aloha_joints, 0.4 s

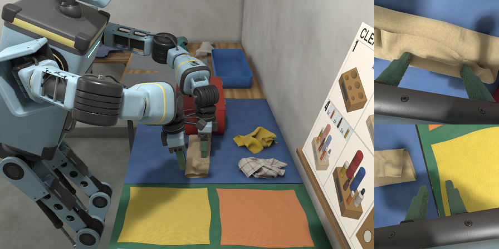R joints 129 51 -124 120 -104 63 -109, 455 -249 102, 18 -1 -98, 1 -100 1, 30. L joints 105 -4 -104 59 -90 74 -119, 531 -55 34, -1 0 -100, 5 100 0, 85. Torso joints 433. Base. Camera 473 -1208 769, 0 87 -48, 100 0 0
[1.826, -0.071, -1.819, 1.034, -1.574, 1.289, -2.073, 0.77, 2.243, 0.890, -2.156, 2.101, -1.815, 1.102, -1.897, 0.28, 0.433, 0.000, 0.000, 0.000]

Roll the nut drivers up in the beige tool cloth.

[1.804, -0.138, -1.802, 0.836, -1.553, 1.299, -2.206, 0.77, 2.244, 0.891, -2.156, 2.102, -1.814, 1.102, -1.897, 0.28, 0.433, 0.000, 0.000, 0.000]
